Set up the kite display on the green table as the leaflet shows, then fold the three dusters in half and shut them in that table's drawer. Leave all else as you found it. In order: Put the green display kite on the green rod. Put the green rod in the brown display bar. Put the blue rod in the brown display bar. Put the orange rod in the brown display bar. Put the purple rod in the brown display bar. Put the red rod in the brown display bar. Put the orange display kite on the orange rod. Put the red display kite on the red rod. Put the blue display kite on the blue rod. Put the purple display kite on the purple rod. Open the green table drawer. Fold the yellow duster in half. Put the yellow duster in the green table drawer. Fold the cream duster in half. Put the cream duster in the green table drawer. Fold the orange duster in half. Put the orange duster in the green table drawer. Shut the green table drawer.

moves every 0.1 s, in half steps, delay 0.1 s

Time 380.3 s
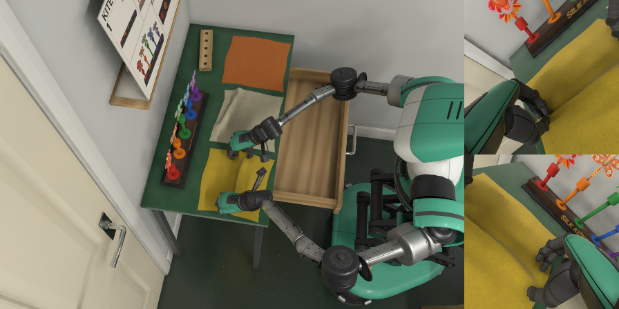C563 R498879442499600501400499506037t515514624i524572626m507559626r490540566l478539560e590837492 L489880391499600500597501474000t517460620i523447623m506444622r491460559l479461554e564805322

Rt502525495i499488497m499489494 L504510500499502498500t500491497i499510497m500504499
Ri499488497m499491496r500500497 L504510500t500490497i498511497m500505499l500499499
R502508499t501512497i499489498m499493498r500500497l501500498 Lt500489497m500505499r500499499l500499499
Rt500507499i499492499m500495500l501500498 Lt500488496i497511497m500505499
Ri499493499m500494499r500500497l500500498 L504510500t501486495i497512496m500506498r500498499l500499499
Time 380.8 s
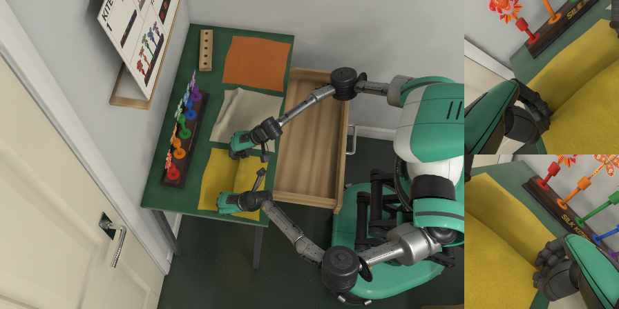C563 R498879441499600501400499506002t517538620i523561623m505549621r490540562l479539557e591837492 L489879391499600501596501474000t517461622i524449625m506448623r490459557l478459552e564805322

R501508502t500508498i499493499m500493498r500500497l500500498
Rt500509497i500494499m499492497l500500498 L503510501m499506498
Rt500510497i500494499m499491497r500501497l500501498 Lt501485494i497512495
Rt500511496m499491497l500501498 L503508501
Rt500512496i499494498 Lm500505497
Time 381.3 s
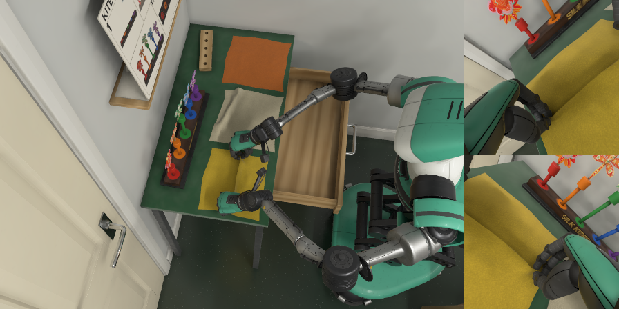C563 R498879442500600500400500506000t517538621i523554623m505545623r490540559l479540553e591837492 L489879391499600501596501474000t516461622i524450625m506450623r490457556l478458551e564805322

R500510500t500513495i499494498r500501499l500501499 Lm500505497
Rt499514495m498492496l500501499 L502510499
R500510500r499501499
R501508502i499495498r499501499
Rr499502499
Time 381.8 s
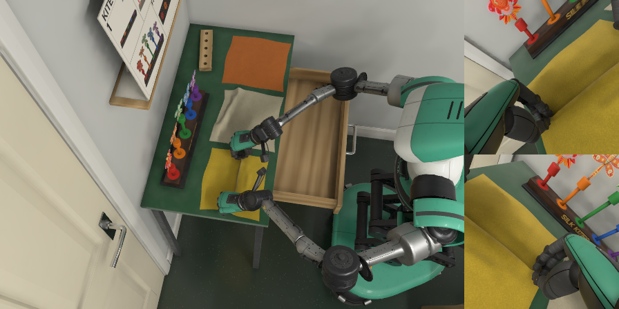C563 R498879441500600500400500506000t517538622i523551623m505544623r490541557l478541551e590837492 L489879391499600501596501473000t516461622i525451625m506451623r490457556l478458551e564805322

Rt500514495
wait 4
R500502500 L502502499
R500494500 L502494499
R500486500 L499486498t501485495
R501480502 L499480498
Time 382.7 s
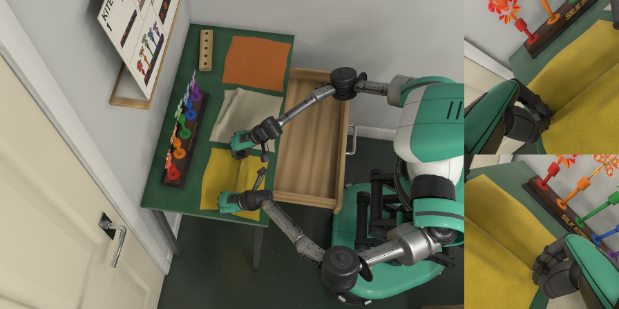C563 R499879441500600501400500506000t517538622i523551623m505544624r489543556l478542551e590837492 L489879391500600500596500473000t516461622i525451625m506451623r490457556l478458551e565805322

R501480502 L502478499
R500480500t500514495 L502480499t501485494i495511495m500506497
R500482500 L499482498
R500482500 L499482498
Ri499494498 Lt502485494
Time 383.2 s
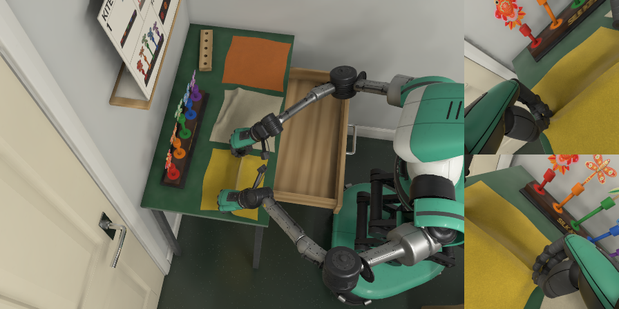C563 R499874441500600500400500506000t518539622i523551623m505544624r489543556l478542551e590835493 L490874391500600500596500473000t515459622i525451625m506451623r490457556l478458551e565803321

L500496500i496512495
R501500502
Lt502484494m499507497
Rt500515494
Li494509496
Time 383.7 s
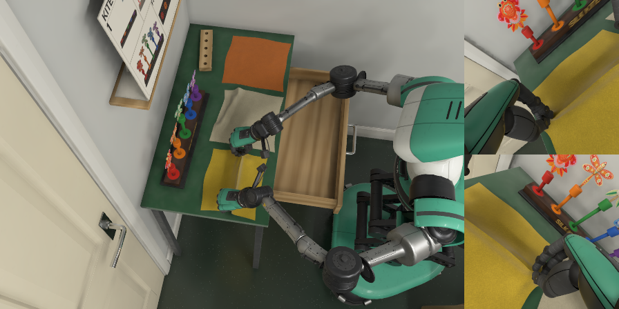C563 R498872442500600500400500506000t518539623i523551624m505544624r489543556l478542551e590835493 L489872391500600500596500473000t516460623i526453625m507451623r490457556l478458551e565802320

Lm498508497
Lt501483493
Li496511495
Lm499507496
Li496512495
hold
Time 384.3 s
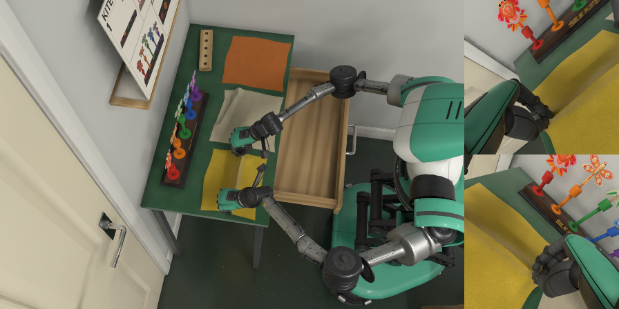C563 R498872442500600500400500506000t518539622i523551624m505544624r489543556l478542551e590835493 L489872391500600500596500473000t515459623i525452625m506451624r490457556l478458551e565802321

hold
hold
hold
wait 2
R500490500 L502490499
R502480499 L502480499
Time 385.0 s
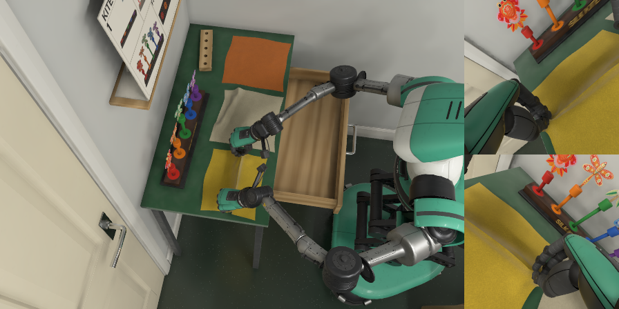C563 R499872442500600500400500506000t518539622i523552624m505544624r489543556l478542551e590835493 L489872391500600500596500473000t514459623i523452625m505452624r490457556l478458551e565802321

R502468499 L501468497
R504460498t500510496i498493497 L503460501e504478498
R503454497 L503454501
R502462499 L503464501
Rm500501499 L502482499
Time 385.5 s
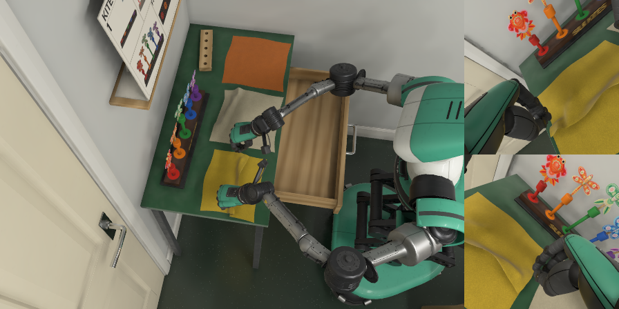C563 R499863441500600500400500506000t517544621i523552624m505540621r489543556l478542551e589832493 L490863391500600500596500473000t513457622i522455624m505452624r490457556l478458551e566798320

Li499505497
Li499505497
Rt500504498i499495498m501502500r500501498l500501499
Rt499495501i500499500m501505502l500501498 Lt504488495i498504497
Rt498489503i501508501m501517504r501497510l501497509 L502500499t502492496i500499500m500503498r500499499
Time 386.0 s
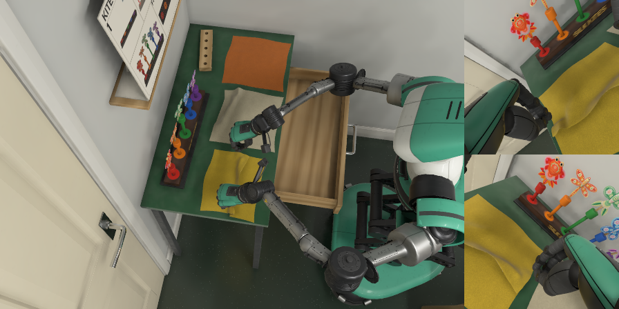C563 R499862441500600501400500506000t517544621i523552624m505543621r490544555l478542550e588831493 L490862391500600500596500473000t513457622i523455624m505452624r490457556l478458551e566798319

R501502497t498484503i501513501m501522504 L502504499t501504500i502490502m501492501r500501502l500501501
R501506497t498481502i500517501m501525503l501498508 L502506499t501521502i504474503m500475503r500502506l501502505
R503508497t499482501i500518501m500520501l500500502 L500506500t500531502i503465502m500472502r500504508l501503506
R503508497t500484500i500516500m500517500 L500506500i501473500m500479501r500502508l501502507
R503508497i500510500 L503508501t500514500i499485498m501487499
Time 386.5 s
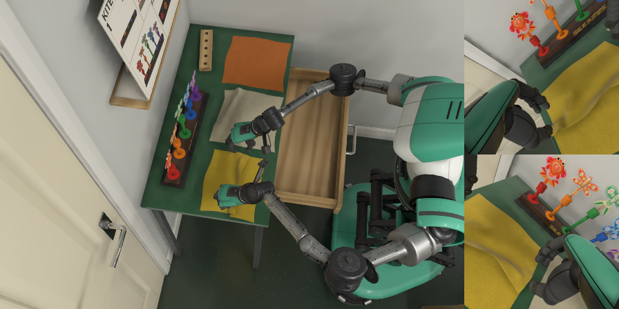C563 R499863441500600501400500506037t515521624i524573626m506573625r491540565l479539559e588831493 L490863391500600500596500473038t514480624i526427627m505427626r490460562l479461556e566798319

R501508497 L503508501t501504500i499496499m501494500r500500502
R501506497 L502506499r500500501
R503506497 L502506499
R503506497 L502506499i499501499m500501499
R501508497 L502506499
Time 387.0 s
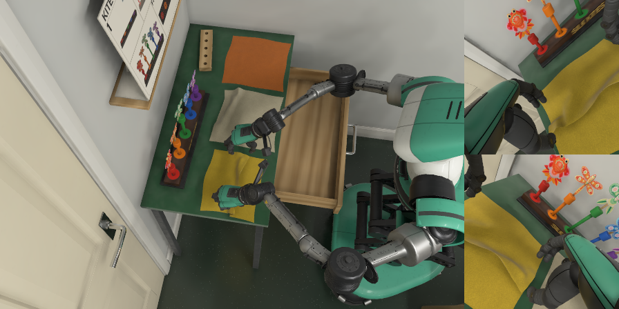C563 R500865440500600501400500506052t515513624i524580626m507581625r491540565l479539559e589832492 L490865391500600500596500473054t514487624i525419626m506419626r490460566l479461559e566799319

R501506497 L502506499t501499501
R503506497 L502508499
R503506497 L502506499
R501506497 L503506501
R501506497498500501500 L501506502
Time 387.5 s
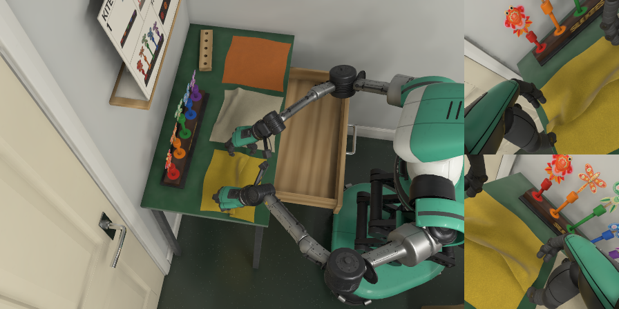C563 R500867439500600501400500506052t515513624i524580626m507581625r491540565l479539559e589833492 L491867391500600500596500473052t515487625i524420625m506420625r490460566l479461559e566800319

R501510497 L501510502
R502518499 L502518499
R502526499 L502526499
R500530500 L500528500
R500528500 L500528500
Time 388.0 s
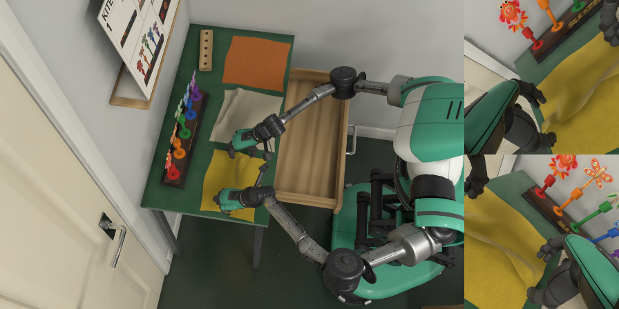C563 R500872439500600500400500506052t515513624i524580626m507581625r491540565l479539559e590835492 L491872391500600500596500473052t515486625i524420625m506420625r490460566l479461559e566802319

R502528499 L500530500
R502526499 L500526500e498504505
R500514500
R500504500
L502500499
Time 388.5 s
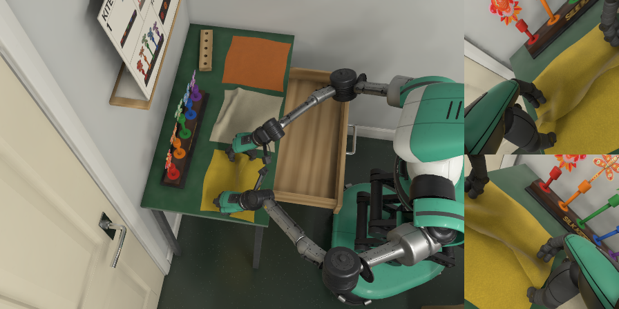C563 R500878439500600500400500506052t515513624i524580626m507581625r491540565l479539559e591838492 L491878391500600500596500473052t515486625i524420625m506420625r490460566l479461559e565804321

L502500499
hold
R500502500 L500502500
R500504500 L500504500
R502506499 L500506500
R502506499 L500506500
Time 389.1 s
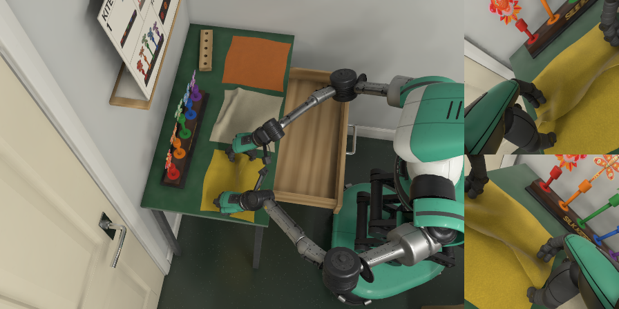C563 R500878439500600500400500506052t515513624i524580626m507581625r491540565l479539559e591838491 L491878391500600500596500473052t515486625i524420625m506420625r490460566l479461559e565804321

R500506500 L500506500
R500506500 L502506499
hold
hold
Rt500500501 L500504500
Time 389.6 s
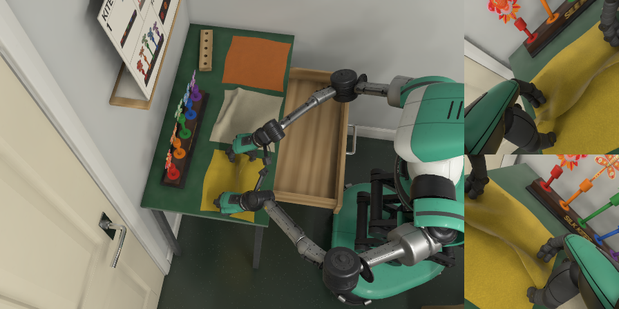C563 R500879439499600500400499506052t515513624i524580626m506580625r491540565l479539559e591839491 L491879391500600500596500473051t515486625i524420625m506420625r490460566l479461559e565804321

Ri500501500 Lm501500501
Rt500496501i500505500m500504501 Lt500505500i500496501m501496501
Rt500489500i500512499m500511500 L500506500t500513499i500490500m501489500
R500508500t500481499i499519499m499519500 Lt500520498i500486500m501481500
Rt500473498i500518500m499526499 L500508500t500527497i500481499m500473499
Rt501469493i500514499m499529497 Lt501526495i500479497m500468497
Rt501478492m500528496 Lt500509498i500489498m500470496
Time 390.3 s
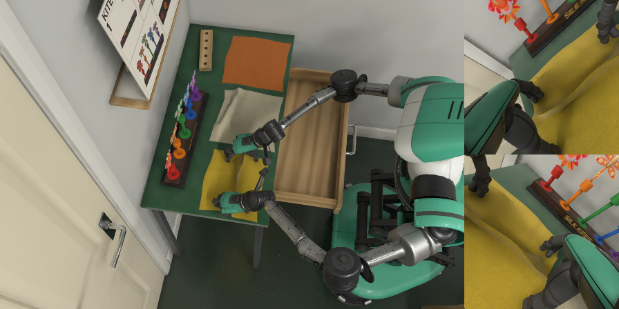C563 R501879438499600500400499506093t515492624i524602625m506597625r491540565l479539559e591839491 L491879391499600500596501473093t515510623i524401625m507404625r490460566l479461559e565805321

Rt500497499m500521496 Lt500499501i500497500m500479496
Rt499507503 Lt500494502i500501501
R499506503t500509505i500504499m500496502 L500504500m499497500
Rt500506502i500505498m501487504 Lt500496501i500501500m499503501
R499508503i500505498m501486504 L498506501t500496501m499507502
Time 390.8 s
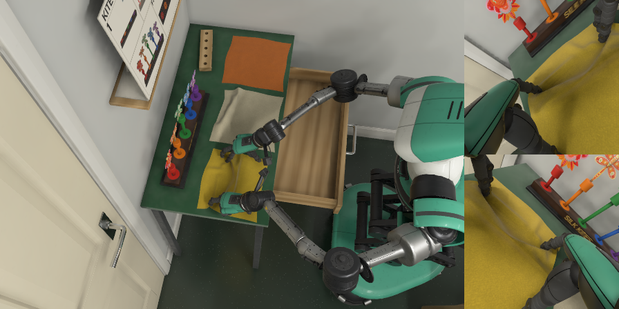C563 R500880438499600500400499505096t515486622i524603625m506619623r491540565l479539559e591839491 L491880391500600500596500473096t515514622i524393624m507378622r490460566l479461559e565805321

Rm500490502 Lm500509502
Rt500503501i500501500m500489502 Lm500510503
Ri500499500m500488502 L499508498t500496502i501502501m500510503
Rt500504501i500498501m500488502 Lm500510503
Rm499488502 Lt500496501m500511502
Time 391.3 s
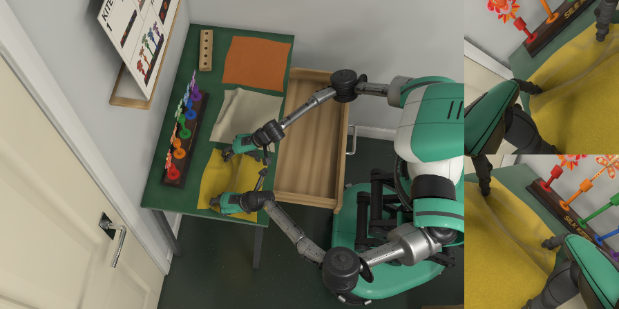C563 R500879439499600500400499505096t515486622i524607624m507611624r491540565l479539559e591839491 L491880391499600501596501473096t515513622i524395624m506386624r490460566l479461559e565805321

R502510499m499489502 L502508499m500512502
Rm499488503 Lt500496501m500512503
Rt500503501m499488503 Li500500499m500512502
R503508501m500487503 Lt500496500m500512502
Lt500496500i500499500m500513502
